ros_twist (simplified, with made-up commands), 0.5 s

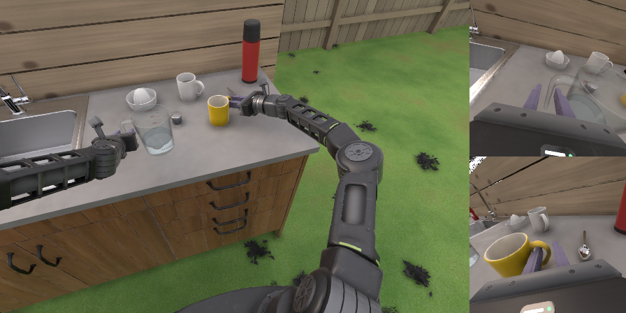R 826 -237 54, 77 56 -31, 59 -81 0, 26. L 718 153 79, 88 -6 -47, -7 -100 -1, 32. Camera 49 -24 631, 63 -20 -75, -30 -96 0

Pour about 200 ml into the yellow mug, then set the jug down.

right_twist: {linear: {x: 0.000, y: 0.000, z: 0.001}, angular: {x: 0.00, y: 0.00, z: -0.01}}
right_gripper: {position: 0.000}
left_twist: {linear: {x: 0.001, y: 0.000, z: 0.000}, angular: {x: 0.00, y: -0.01, z: 0.00}}
left_gripper: {position: 0.000}
